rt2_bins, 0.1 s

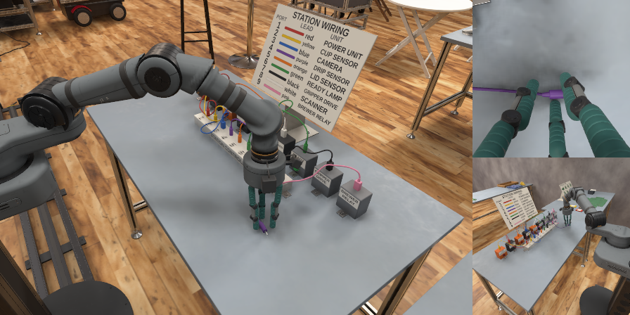R 574 -350 18, -3 -12 -99, 52 -85 8, 35. Base. Camera 180 -791 694, 45 65 -62, 82 -57 0

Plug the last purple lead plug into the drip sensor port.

0 127 128 127 128 128 128 255 128 128 128
